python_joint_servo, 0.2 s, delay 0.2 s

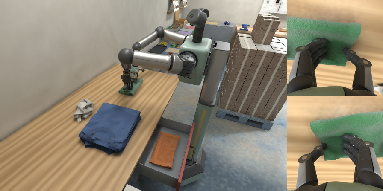R joints 100 15 -113 89 -68 11 69, 545 -56 887, -1 2 -100, -9 100 2, 43, tips 0 -31 145, 23 29 147, 0 29 147, -23 29 146. L joints 100 28 -113 99 -69 7 75, 527 129 887, 0 -3 -100, -8 100 -3, 42, tips 0 31 145, 23 -30 147, 0 -30 147, -23 -30 147. Torso joints 727. Base. Camera -59 1190 1635, 32 -77 -55, -92 -40 3
right.servo_j([1.748, 0.262, -1.978, 1.552, -1.192, 0.188, 1.198])
right.gripper.move(0.043)
right.move_thumb(0.000, -0.031, 0.145)
right.move_index(0.023, 0.029, 0.147)
right.move_middle(0.000, 0.029, 0.147)
right.move_ring(-0.023, 0.029, 0.146)
left.servo_j([1.751, 0.487, -1.968, 1.733, -1.204, 0.115, 1.316])
left.gripper.move(0.042)
left.move_thumb(0.000, 0.031, 0.145)
left.move_index(0.023, -0.030, 0.147)
left.move_middle(0.000, -0.030, 0.147)
left.move_ring(-0.023, -0.030, 0.147)
torso.move(0.727)
base.move(0.000, 0.000, 0.000)

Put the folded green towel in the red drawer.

right.servo_j([1.744, 0.256, -1.978, 1.546, -1.190, 0.189, 1.196])
right.gripper.move(0.034)
right.move_thumb(0.000, -0.024, 0.143)
right.move_index(0.023, 0.024, 0.146)
right.move_middle(0.000, 0.025, 0.146)
right.move_ring(-0.023, 0.025, 0.145)
left.servo_j([1.747, 0.477, -1.968, 1.722, -1.204, 0.116, 1.316])
left.gripper.move(0.034)
left.move_thumb(0.000, 0.024, 0.143)
left.move_index(0.023, -0.026, 0.146)
left.move_middle(0.000, -0.026, 0.146)
left.move_ring(-0.023, -0.025, 0.146)
